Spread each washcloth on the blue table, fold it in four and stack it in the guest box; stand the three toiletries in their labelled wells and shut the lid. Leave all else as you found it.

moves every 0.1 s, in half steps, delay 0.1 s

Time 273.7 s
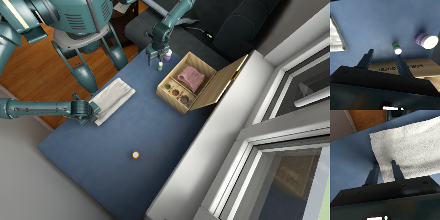C570 R440709303495599513566493575029e370636290 L518682377499600500584501554062e556618442

R498504501
hold
R497504500501500502494
R498504501
R500504500498500501493
R501504502498500501500
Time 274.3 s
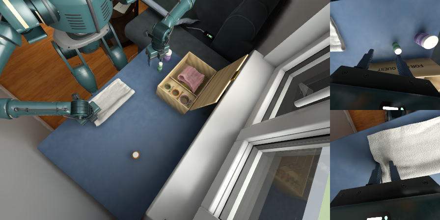C570 R440709303495599514566493575019e370636290 L518682377499600500584501554062e556618442

R500504503498500501493
hold
R500506503501500502494
R500506503501500502494
R500506503
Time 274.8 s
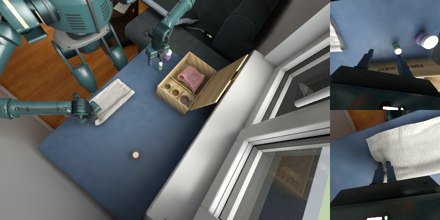C570 R440709303495599513566493575010e370636290 L518682377499600500584501554062e556618442

R500506503498500501495e506496498
R500506503498500501495
R500506503
hold
R503506503
hold
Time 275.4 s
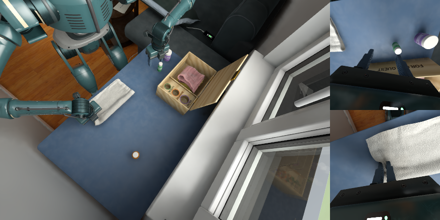C570 R440709303495599513566494575009e371636289 L518682377499600500584501554062e556618442

R500504503
hold
hold
R503486507495498497500
R508468514488498492500
R514452517485498491500
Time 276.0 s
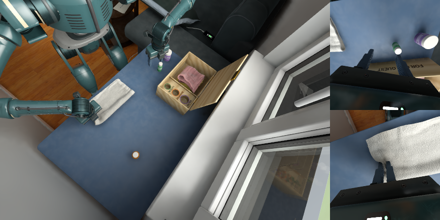C570 R441707305497599510565495576008e370635289 L518683377499600500584501554062e556618442

R516444520487498493500
R520444522489500496500
R523450528493500501500
R526456533495500504500
R530462537495500504500
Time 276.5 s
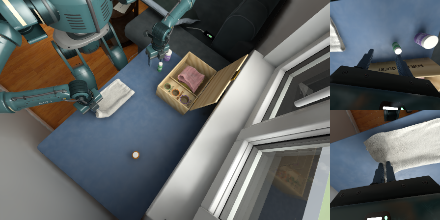C570 R446693311500600500565500576008e376632287 L518682377499600500584501554062e556618442

R534468539495500504500
R535474541495500504500e568494492
R537482542495500504500e573494495
R535488544495500504500
R536496545497500505500
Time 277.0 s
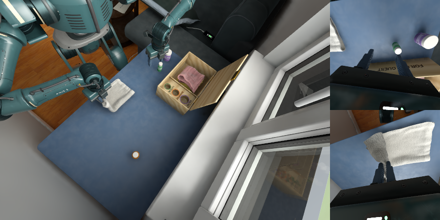C570 R456686322497600495565506576008e395631286 L518683377499600500584501554062e556618442

R538504544495500504500
R537510542495500504500
R534512542495500504500
R533518540495500504500
R531526539495500504500
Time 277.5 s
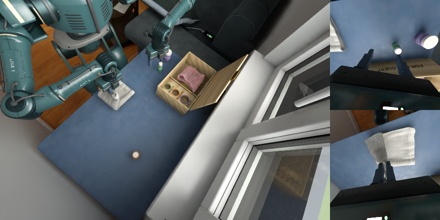C570 R465688333493599491564512576008e414635290 L518682377500600500584501554062e556618442

R529532533495500504500
R525536528494500502500
R518538522494500502500
R514536517497500503500
R513534513497500503500
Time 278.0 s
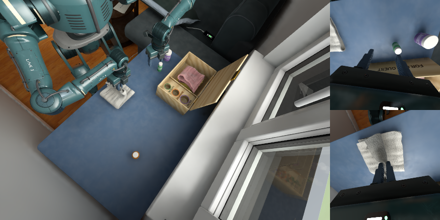C570 R472697341489598486564518575008e425640296 L518682377499600500584501554062e556618442

R510534512497500503500
R508530509497500503500
R505522506
R503512503498500501500
hold
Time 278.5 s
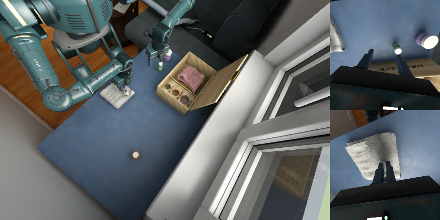C570 R474704343487598484563520575008e428644299 L518682377499600500584501554062e556618442

hold
hold
R503500503503500497500
R505498506506500495510
R506498508508500494505
R506498511509500492513
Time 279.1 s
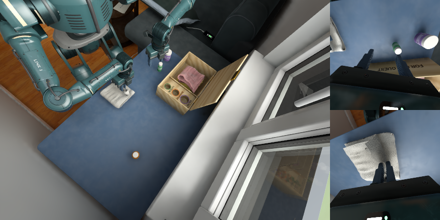C570 R475704344489599486564517575018e427644298 L518682377499600500584501554062e556618442

R507498512511500491500e489498493
R508498514511500491523
R508498514509500492500
R508496517509500492507
R509494521508500494500
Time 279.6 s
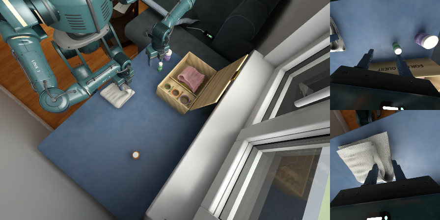C570 R477704348497600495565506576042e425645297 L518682377499600500584501554062e556618442

R510492522506500498500
R510488522504500499500
R508482517503500497500
R499470506
R493458495500500500503
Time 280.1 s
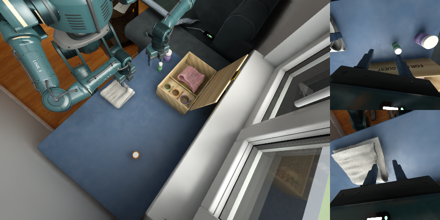C570 R479700353500600500565500576042e427644298 L518682377499600500584501554062e556618442

R488454489
R490458488
R494474492
hold
hold
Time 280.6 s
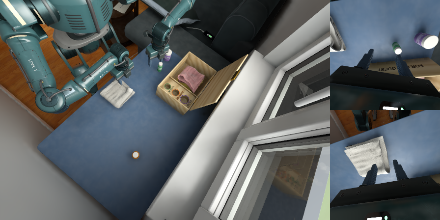C570 R477690351500600500565500576045e426640296 L518682377499600500584501554062e556618442

R500500500
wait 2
R498494478497500497500 L490500490502496499500
R495488458496500495500 L478500482502492499500
R491484438496502495500 L467502472503490497500
R490480424496502495500 L462502469502488496500
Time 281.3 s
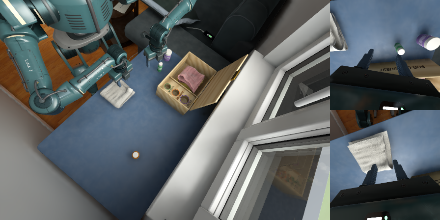C570 R476688343502600498565500576045e420638293 L514683374500600501582499558062e556618435

R488478412495502494500 L456502464500488497500
R487476408493502495503e435468473 L450502460502490499500
R490478405493502495500 L449502459503490497500
R493480405493502495500 L448502457503488497500
R497486410493502495500 L449504459502490499500
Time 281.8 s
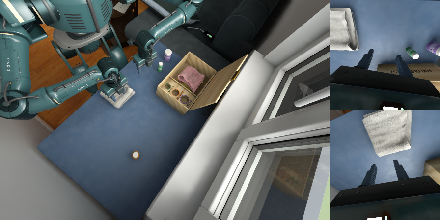C570 R473683318507599493567501575048e403631286 L501683363503600504575495566062e553619414

R502488416495502494500 L451504458500492500500
R510494423495502494500 L453506458502492499500
R515498426495502494500 L453508458502492496500
R522500426493502495500 L451512458502494496500
R525502423493502495500 L448518455502494499500e456508433
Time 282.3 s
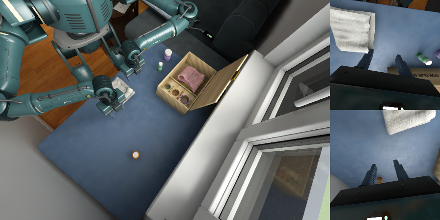C570 R476681297512599488568501573048e396629285 L488685352505600506570492571062e544622395

R530502422495502494500 L447522453502494499500
R531502424495502494503e510492500 L447522450503494497500
R534500424495502494500 L447522450502496496500
R533500427495502494500 L448524452500496497500
R533502430495502494500 L451524455502494499500
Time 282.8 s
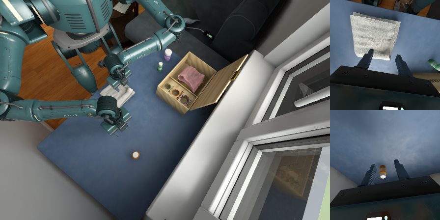C570 R484682276517597484569500572051e400628286 L473691339507599509566489574062e530626378

R533502435493502495500 L453524458502494499500
R529502441493502495500 L459522461500496497500
R527500447495502494500 L462518466500496497500
R522500457496502495500 L469514471
R516502466496502495500 L477512478500496500500
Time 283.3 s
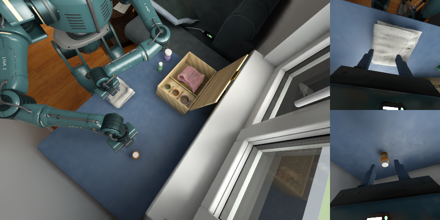C570 R492682261521596479571500571051e407629287 L462697329508599511562486577062e516630369

R511500481 L487506487
R502500493
hold
hold
L500512500
L500524500e496504498
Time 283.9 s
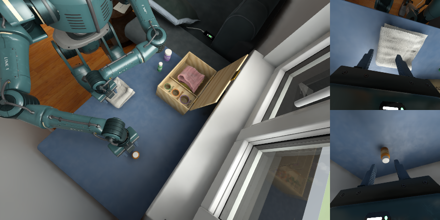C570 R493683258522595478571500571051e407629287 L461698328508599511561487578062e514631368

L499534498
L500536497
L499534498
L502528499
L500516500
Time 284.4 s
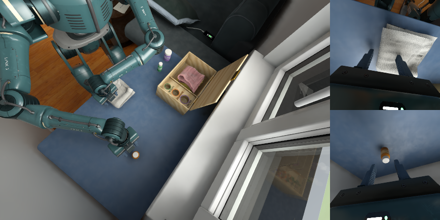C570 R493683258522595478571500571051e407629287 L460706327508599511561486578062e512635368

hold
hold
L500502500500500500492
hold
hold
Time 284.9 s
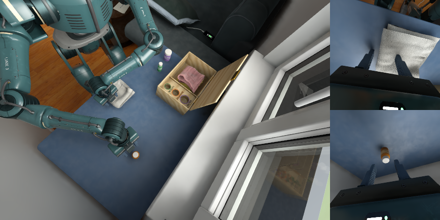C570 R493682259522595478571500571051e407629287 L461707327509599511561486578055e512635368

hold
L500502500498500501492
hold
L503502500498500501490
L503502503
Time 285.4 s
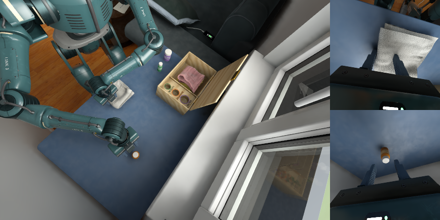C570 R493682259522595478571500571051e407629287 L461707328509599511561486578039e512635368

L503502503500500500490
L503504503500500500490
L503504503498500501490
L504504505
L504504505498500501490
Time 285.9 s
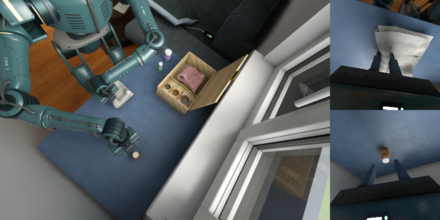C570 R493682259522595478571500571051e407629287 L461707329509599511561486578021e514635369

L504504505500500500490
L503504503500500500492
L503504503
L504504505500500500493
L504504505500500500493
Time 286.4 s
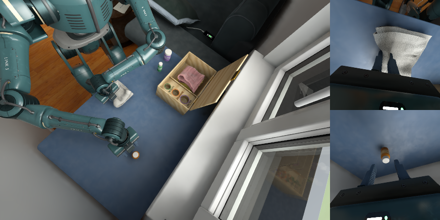C570 R493683258522595478571500571051e407629287 L462707329509599511561486578014e514635369

L504504502500500500493
L504502502
hold
hold
hold
L505492506
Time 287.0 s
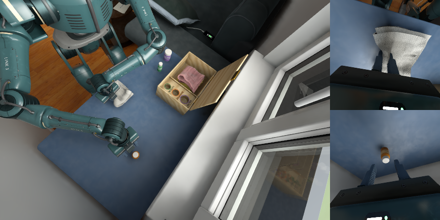C570 R493682259522595478571500571051e407629287 L462706330509599511561486578013e515635370

L508480509
L513468513
L514458514
L515452516
L517450517
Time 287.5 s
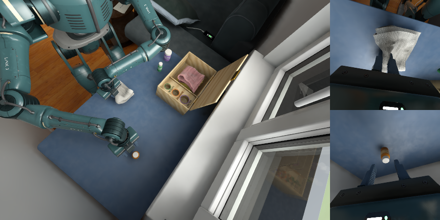C570 R493683258522595478571500571051e407629287 L465698333509599511561486578013e520630372

L521446519498500501500e530466515
L523442520e532462518
L531436519498498501500e539464525
L536432520498498504500e539464530
L540430521495498504500
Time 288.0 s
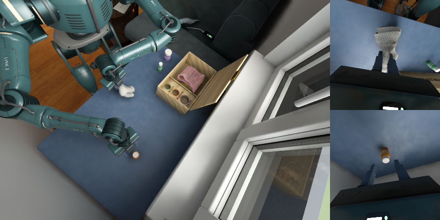C570 R493683258522595478571500571051e407629287 L473681338507599509561489578013e530621378

L543430522495498504500
L546436522497498503500
L549444522497500503500
L551452525497500503500
L557456526497498503500
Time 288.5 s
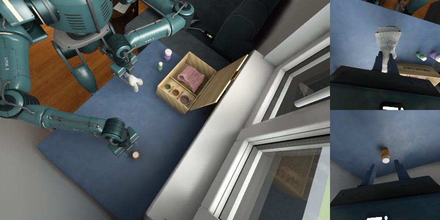C570 R493683258522595478571500571051e407629287 L486665345504600505561493579013e541613390

L564458528497500503500
L568458530497500503500
L572460532
L575460532498500501500
L579464531497500503500
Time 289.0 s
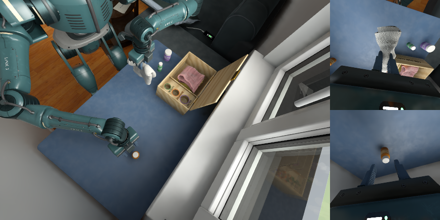C570 R493683258522595478571500571051e407629287 L504654353503600503561496579013e551609409

L579468531e522490575
L579474531498500501500e516492571
L578478530497500503500e512498570
L577486528
L575490527
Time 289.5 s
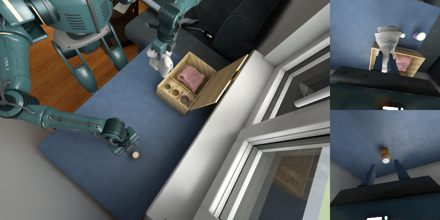C570 R493683258522595478571500571051e407629287 L526647361500600500561499579013e555608428

L574496525
L574502525
L577506525502500499500
L578506524503500497500
L580506523
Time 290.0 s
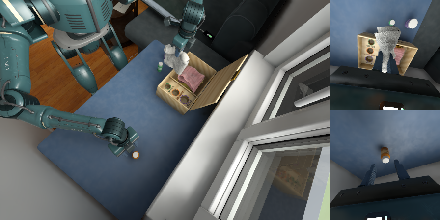C570 R493682259522595478571500571051e407629287 L546647367501600502561498579013e556611439

L581508524502500499500
L580510523502500499500e498500522
Re502492499 L577512523503500497500
L573510521
L568510520
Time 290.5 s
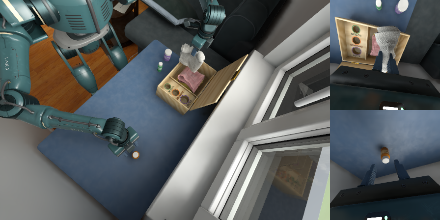C570 R493682258522595478571500571051e407628287 L567650373502600504561495579013e556611444

L562510517502498499500
L554506513503500497500
L544506510
L536506510500500497500
L521504506
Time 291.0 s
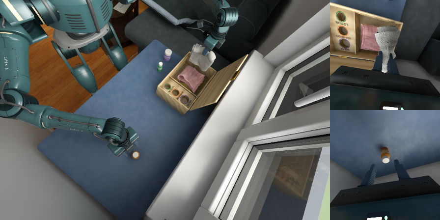C570 R493683258522595478571500571051e407628287 L581652377504600505561493579013e556612444

L507500502
hold
hold
hold
hold
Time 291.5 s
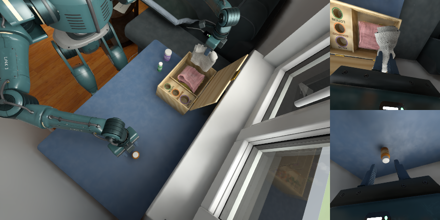C570 R493683258522595478571500571051e407628287 L582652377504600505561493579013e556612444

hold
hold
hold
L503518503503500497500
L508538507509500495500
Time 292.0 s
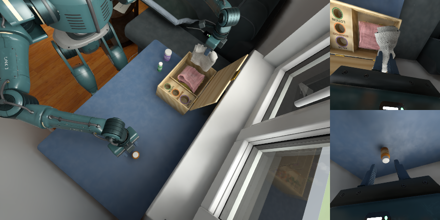C570 R493683258522595478571500571051e407628287 L582653377505600506561492579013e556612444

L510552510512500493500
L508556507512500490500
L501554502514500489500
L496550495514500489500
L489540486512500490500
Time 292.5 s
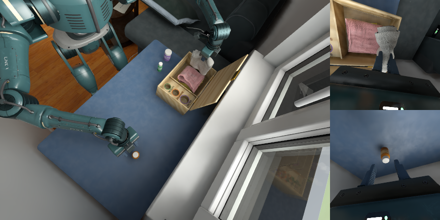C570 R493683259522595478571500571051e407628287 L584667378513598518559478578013e556617441

L481530477509500492500
L478522469506500495500
L476522468505500496500
L475526466e499502467
L476528468498500501500
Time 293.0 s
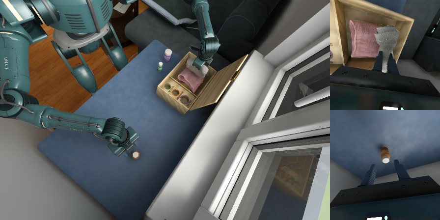C570 R493683258522595478571500571051e407629287 L578675370517596523558471576013e556619432

L478528469497500503500
L479530474497500503500
L481526477494500502500
L485524481493500503500
L487522484494500505500
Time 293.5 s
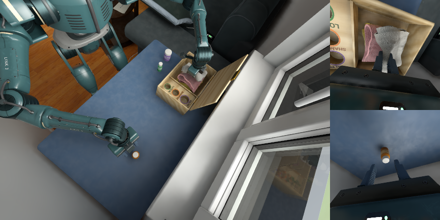C570 R493683258522595478571500571051e407629287 L572682364514597519559477577013e556622428

L489524486492500506500
L490522485491500508500
L493520488489500509500
L495512494492500506500
L499504498
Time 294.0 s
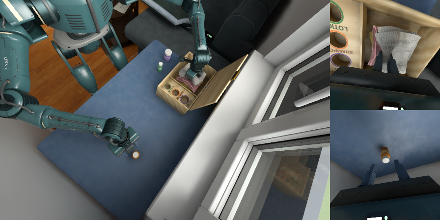C570 R493683258522595478571500571051e407629287 L570687360509599512560485579013e556625428

hold
hold
L499500498497500503508
L497500497497500503511
L496500495497500503500
L496500495497500503511
